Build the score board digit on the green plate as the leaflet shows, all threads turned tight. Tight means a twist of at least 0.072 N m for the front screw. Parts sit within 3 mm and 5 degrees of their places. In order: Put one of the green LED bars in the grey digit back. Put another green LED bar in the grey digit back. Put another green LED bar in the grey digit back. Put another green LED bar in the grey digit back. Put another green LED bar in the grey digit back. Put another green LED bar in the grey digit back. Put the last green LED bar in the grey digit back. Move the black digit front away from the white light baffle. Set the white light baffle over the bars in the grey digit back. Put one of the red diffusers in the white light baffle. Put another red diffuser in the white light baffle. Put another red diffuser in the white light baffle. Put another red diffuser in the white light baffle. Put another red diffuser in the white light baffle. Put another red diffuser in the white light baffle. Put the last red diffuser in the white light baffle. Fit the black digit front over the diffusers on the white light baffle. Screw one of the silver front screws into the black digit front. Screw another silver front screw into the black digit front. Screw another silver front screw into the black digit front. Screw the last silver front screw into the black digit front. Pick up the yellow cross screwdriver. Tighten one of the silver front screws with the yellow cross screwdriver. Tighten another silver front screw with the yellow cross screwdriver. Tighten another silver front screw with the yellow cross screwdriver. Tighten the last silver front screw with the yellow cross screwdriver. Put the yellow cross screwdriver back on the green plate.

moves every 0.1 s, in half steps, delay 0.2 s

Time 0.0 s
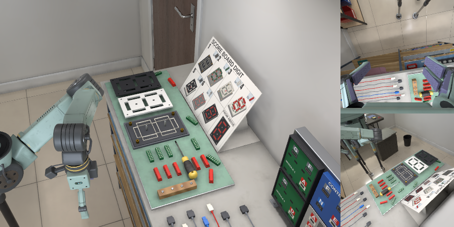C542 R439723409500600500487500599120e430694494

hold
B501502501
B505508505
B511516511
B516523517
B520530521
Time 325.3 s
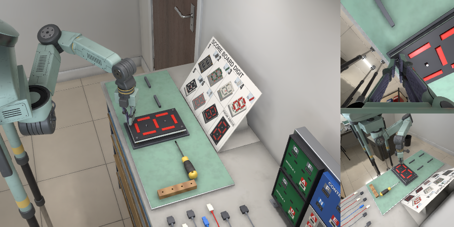C542 R459761533500600500592500462008e384699583

R496500507500624500500
R497500506500626500500e510556513
R499500507500624500500
R501500507500624500500e506522503
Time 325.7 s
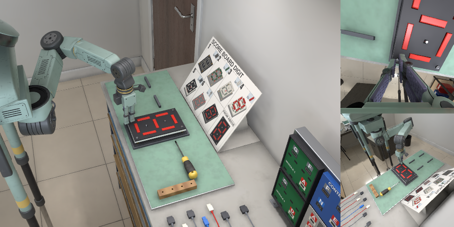C542 R458761534500600500530500405008e385710586

R503500506500624500500e499506501
R503500506500624500500e500502500
R504500504500624500500e501496499
R506500503500626500500
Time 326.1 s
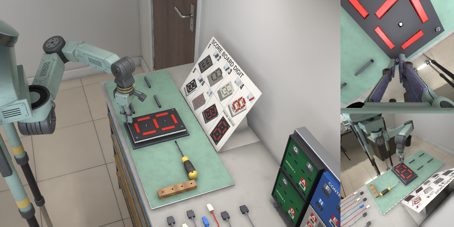C542 R458761535500600500445500417008e385714587

R507500502500622500500e503496500
R506500500500626500500
R507500499500624500500e504492499
R506500497500624500500e507498499
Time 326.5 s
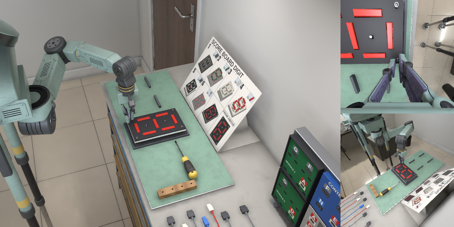C542 R460761536500600500400500492008e386714587

R506500494500624500500e508502500
R504500493500624500500e506498500
R503500494500624500500e510504499
R501500493500622500500e506492497
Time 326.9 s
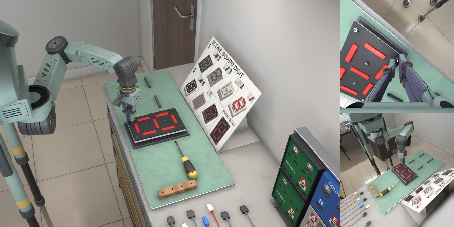C542 R461761536500600500432500573008e388714587

R499500493500616500510
R499500496500574500507e504502499
R499500499499528501500
R500500500
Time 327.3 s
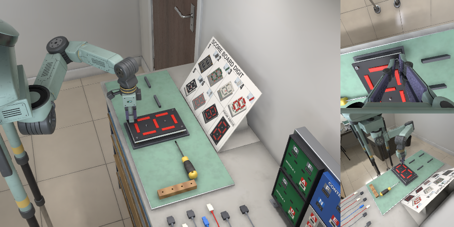C542 R461761534501600500500500600013e389714587

R500500500500492500500
R500500503500450500500
R499500504500406500500
R497500506500380500500
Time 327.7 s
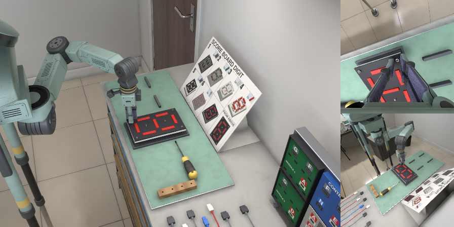C542 R461761534500600500489500599015e388713586

R497500506500376500500
R494500506500374500500
R493500504500376500500
R493500501500378500500e485464490
